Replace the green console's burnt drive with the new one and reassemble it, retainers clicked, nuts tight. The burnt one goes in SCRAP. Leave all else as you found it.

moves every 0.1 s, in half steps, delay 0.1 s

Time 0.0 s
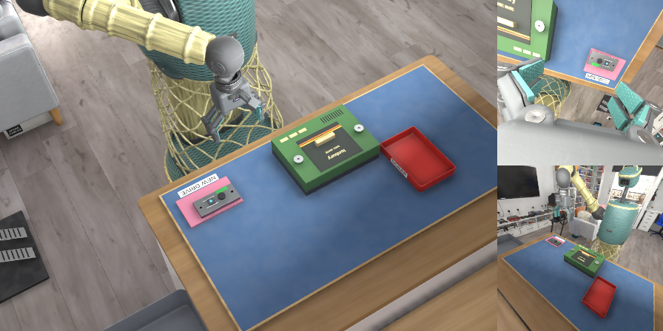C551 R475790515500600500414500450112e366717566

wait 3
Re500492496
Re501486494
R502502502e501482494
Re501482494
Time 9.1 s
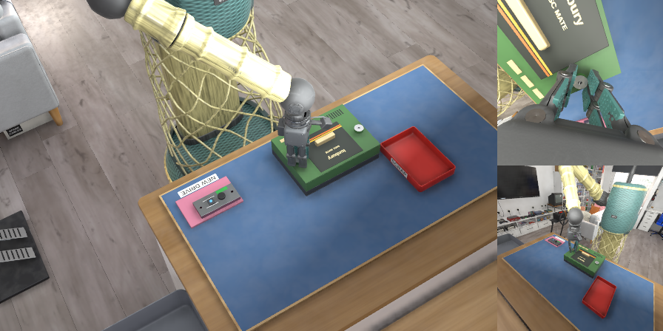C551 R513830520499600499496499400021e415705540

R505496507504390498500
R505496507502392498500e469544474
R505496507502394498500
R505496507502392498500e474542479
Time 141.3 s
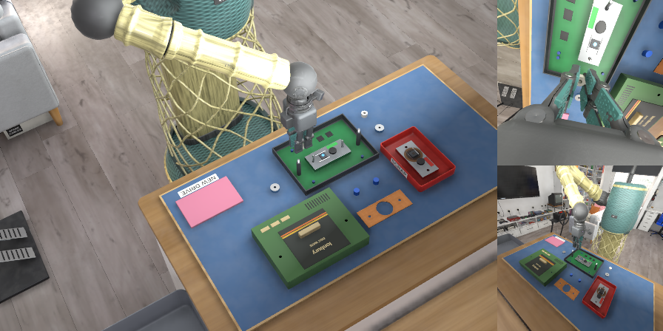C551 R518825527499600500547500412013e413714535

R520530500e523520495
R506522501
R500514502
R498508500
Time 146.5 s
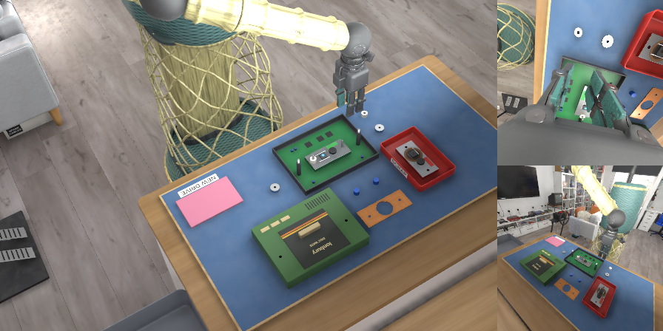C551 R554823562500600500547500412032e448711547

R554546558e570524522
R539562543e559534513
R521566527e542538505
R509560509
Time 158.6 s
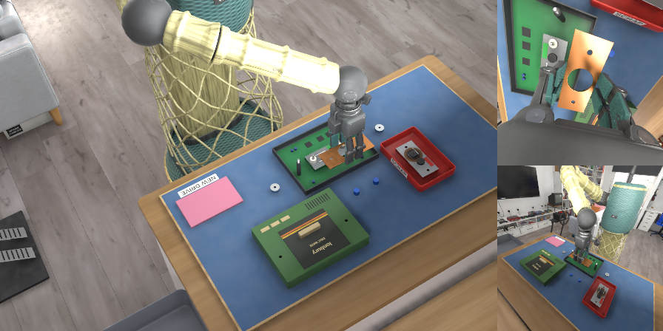C551 R540823523501600499548499412055e430718537

R455532561e470488499
R471540543e486502496
R483538522
R495530507502502500500
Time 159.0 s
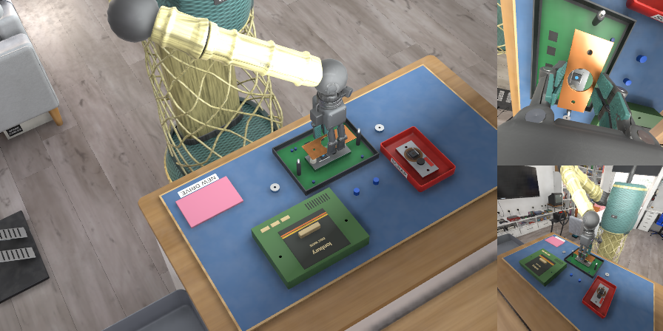C551 R533830533500600499548499412055e426717536

R500518502
R500512500
hold
R500502502
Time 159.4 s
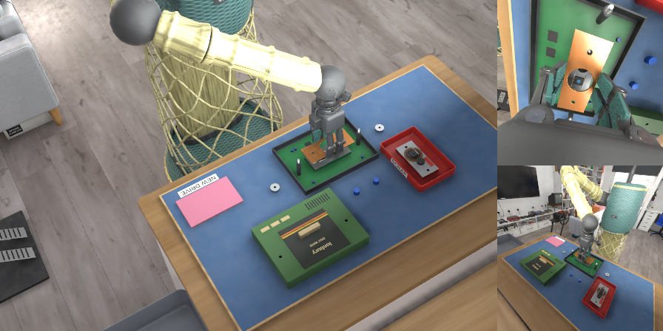C551 R533833533500600500547500412055e427718536

hold
hold
hold
R500500500500498500500
R500502498
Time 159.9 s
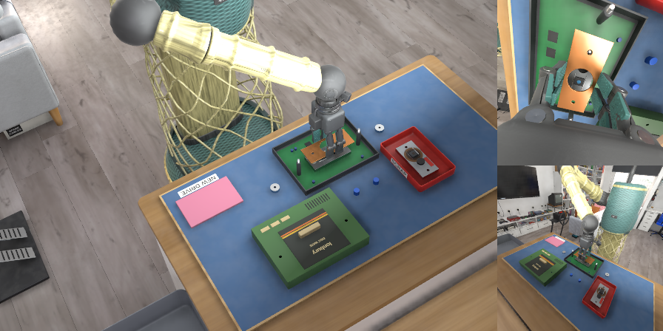C551 R533834533500600500547500412055e427718536

R500506500
R500510500
R500510500
R500510500
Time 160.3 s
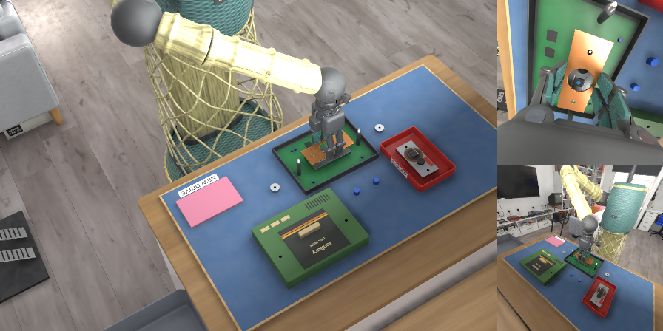C551 R533835533500600500548500412055e428719536

R500512500
R500512500
R500510502
R500510502
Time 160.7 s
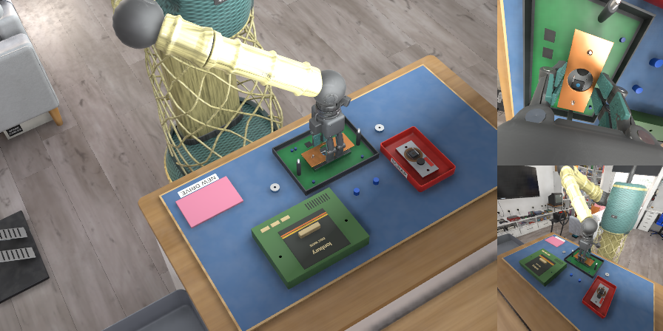C551 R533838533500600500548500412055e428720535

hold
R500504500e498508496
hold
hold
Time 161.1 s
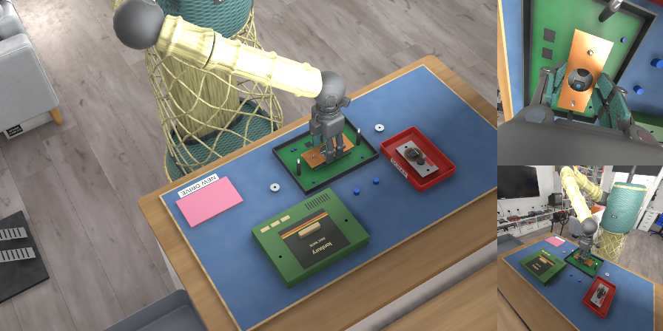C551 R533838533500600500548500412055e428721535

R500500500
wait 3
R500500500500500500511
hold
hold
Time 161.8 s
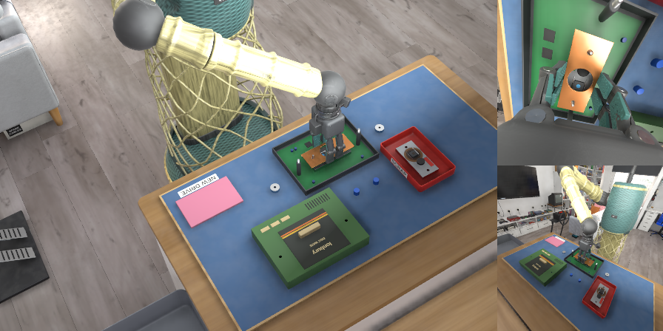C551 R533838533500600500548500412063e428721535

hold
hold
R502490502
R500476500
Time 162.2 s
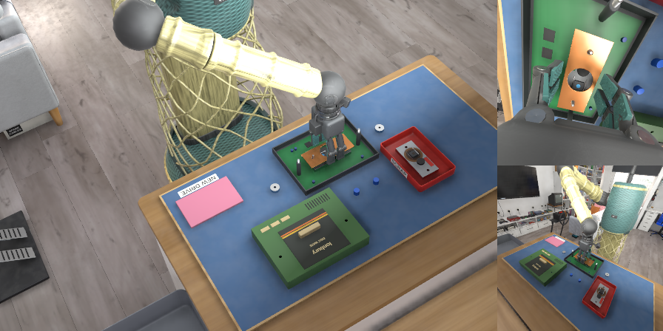C551 R533838533500600500548500412067e428721535

R502454498
R506436497e489478507
R526438483
R553454462
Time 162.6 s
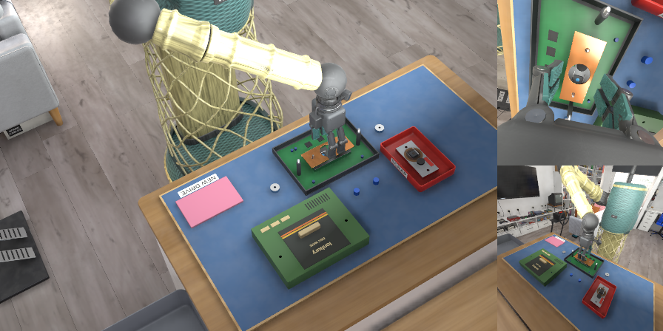C551 R534827532500600500548500412067e427716537

R575474446
R583490441e570536504
R581506441e574548504
R577522440e578554507
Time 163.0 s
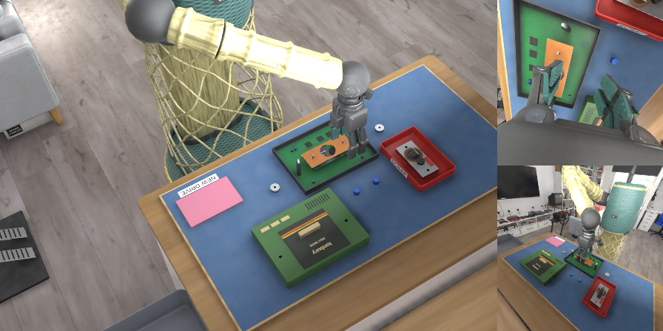C551 R550822521500600501548501412067e441723538

R568542451e572558506
R550562463e558558505
R531570479e538554500
R513564491e522540499
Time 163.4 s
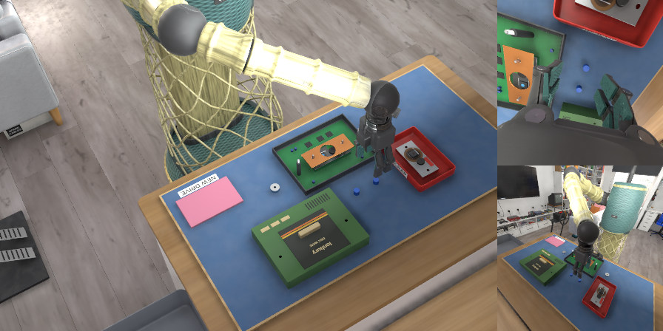C551 R563833511499600501548501412067e454736539

R502548498e510526497
R500530500e504518496
R500514500
R500508500
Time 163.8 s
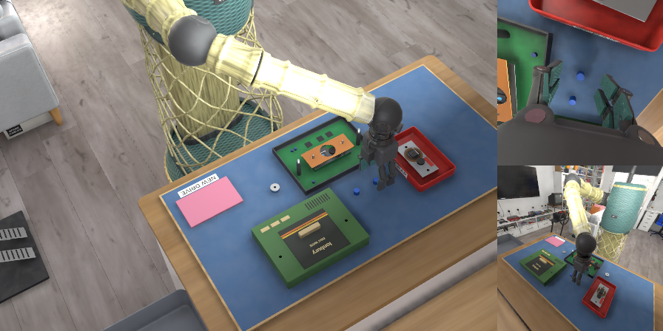C551 R564842510500600501548500412067e455740539

hold
hold
R500500500500502500465
R500502502
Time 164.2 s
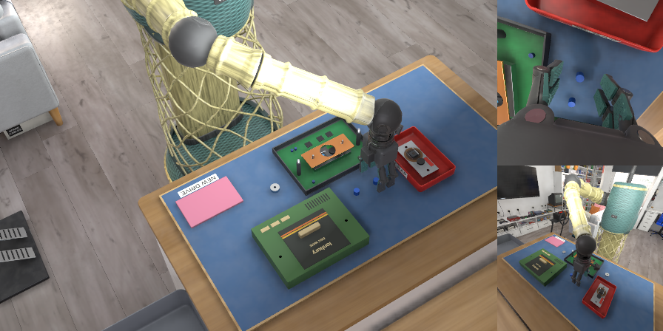C551 R564842510500600500547500412066e455740539

R500506502
R500510502
R500512500
R500512500
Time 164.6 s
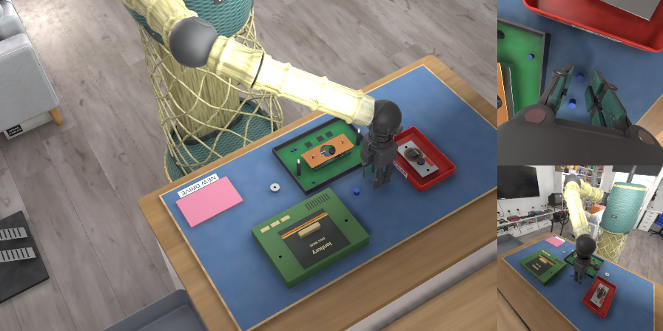C551 R564844511500600500547500412032e456741539

R500512500
R500510502
R500510502
R500508500
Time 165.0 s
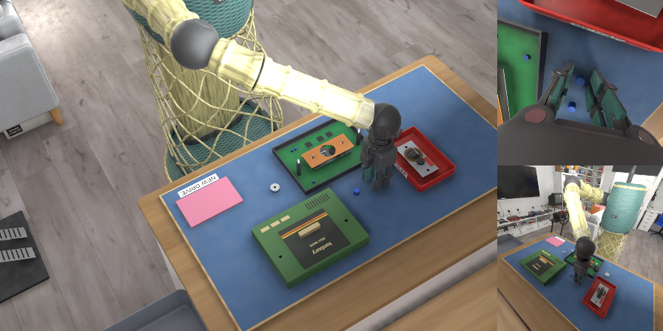C551 R563847511500600500547500412032e456742538

hold
hold
hold
R502498502500500500475
